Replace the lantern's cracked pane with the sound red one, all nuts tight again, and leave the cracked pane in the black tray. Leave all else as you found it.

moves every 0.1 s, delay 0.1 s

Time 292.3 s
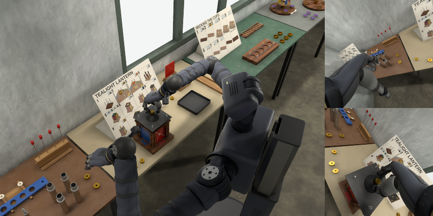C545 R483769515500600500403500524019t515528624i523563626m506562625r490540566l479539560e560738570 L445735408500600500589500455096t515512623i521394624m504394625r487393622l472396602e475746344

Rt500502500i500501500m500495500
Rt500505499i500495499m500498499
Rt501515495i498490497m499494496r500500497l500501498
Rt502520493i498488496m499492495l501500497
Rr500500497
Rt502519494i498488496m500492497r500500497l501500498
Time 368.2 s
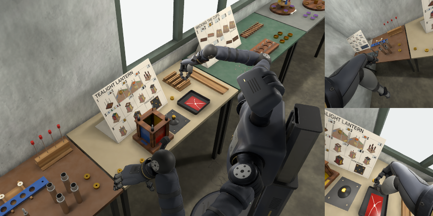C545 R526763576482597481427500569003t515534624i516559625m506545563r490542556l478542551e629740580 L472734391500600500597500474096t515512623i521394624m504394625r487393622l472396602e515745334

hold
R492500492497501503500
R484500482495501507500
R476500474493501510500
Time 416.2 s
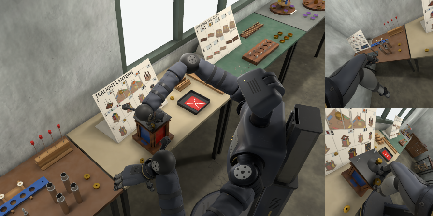C545 R483774497499600501542499591016t514530624i523562625m506562625r490543556l478542551e526703526 L472734390500600500597500474096t515512623i521394624m504394625r487393622l472396602e514746334

R501500502499495499500t499500500i501500500m500501500
R501500502499486499500t499498500i500502500m500502500
R501500501499475499500t500498500i500504500m500504500
R501501500499463499500t500498499i500505500m500504500
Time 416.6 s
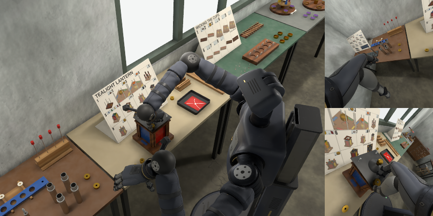C545 R483774498499600501532499595020t514527625i524562625m506563625r490543556l478542551e527702528 L472734390500600500597500474096t515512623i521394624m504394625r487393622l472396602e514746334

R501501499499452499500e515488521
R501500499499447499500t499500499
R501500500499446499500
R501500500499446500500r500499504l500498504e525496539
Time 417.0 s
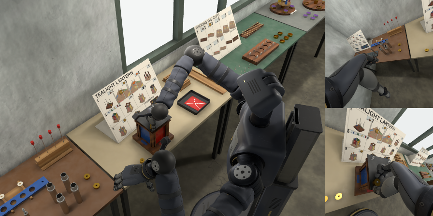C545 R483774498500600501468499595026t514525624i524567625m506567625r490543556l478542551e533698536 L472734390500600500597500474096t515512623i521394624m504394625r487393622l472396602e514746334

R500500500500446500500t501500500i500501500m501501500l500499503
R500500500500446500500r500498507l501498506
R501500500499447500500r500499503l500500503e531513542
R501500500499450500500l500500503
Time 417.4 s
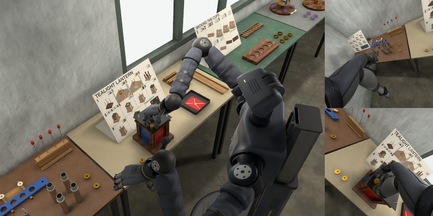C545 R483774498500600501414500551027t514525624i524567625m506567625r490542559l478541554e544699553 L472734391500600500597500474096t515512623i521394624m504394625r487393622l472396602e514746334

R500500500499453500500r500500502l500500502e526511528
R500500500499456500500e520508520
R499499500499461500500
R499500501499465500500r500500502l501500501
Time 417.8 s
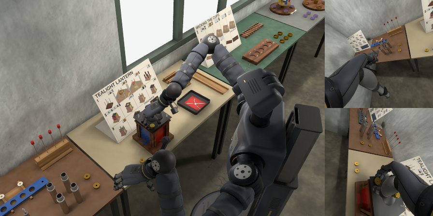C545 R484774498500600501404500473028t515525624i524568625m506568625r490541563l478540558e555703565 L472734391500600500597500474096t515512623i521394624m504394625r487393622l472396602e514746334

R499500500499465500500r500500502e501530513
R499500500499464500500e495544512
R499501501499463499500l500499501e491549508
R499500501500460499500e485549500
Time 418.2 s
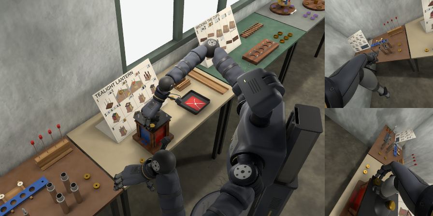C545 R484774497500600501426500432028t515525624i524568625m506568625r490541565l479540559e555715571 L472734390500600500597500474096t515512623i521394624m504394625r487393622l472396602e515746334

R500500500500453500500
R500500500500453500500
R500500499499461500500
R500500499500474500500
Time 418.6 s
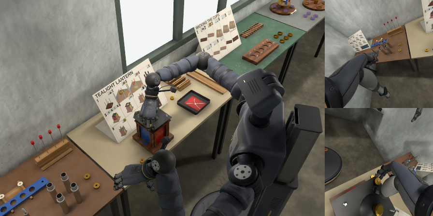C545 R483774498500600500489500401028t515525624i524568625m506568625r490541566l478539559e547731568 L472734391500600500597500474096t515512623i521394624m504394625r487393622l472396602e514746334

R500500500500488500500
hold
hold
hold
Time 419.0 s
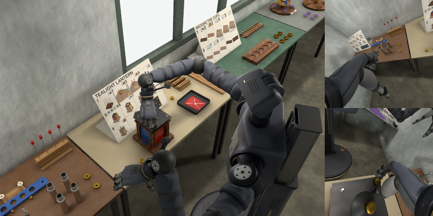C545 R483774498500600500512499401028t515525624i524568625m506568625r490541566l478539559e542733564 L472734391500600500597500474096t515512623i521394624m504394625r487393622l472396602e514746334

Rt500504500i500496500m500496500
hold
R500500500501501500500t500504500m500496500
R500500501501503500500t500504500i500496500m500495500
R500500501500504500500i500501500m499500500
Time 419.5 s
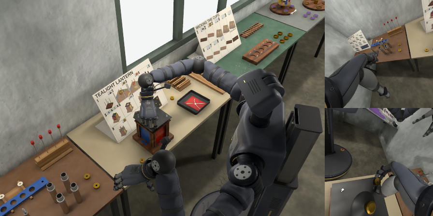C545 R483774498500600500512500401021t515529624i524565625m507565625r490541566l478539559e542733564 L472734391500600500597500474096t515512623i521394624m504394625r487393622l472396602e514746334

R500500501500506501500t500501500i499500500m500499500
R501500501500514501500t501506498i499497499m500497498r500500499l501500499
R501500500500523500500t501510497i499494498m500494497r500500497l501500497
R501500500500534500500t502511497i499493498m500494497
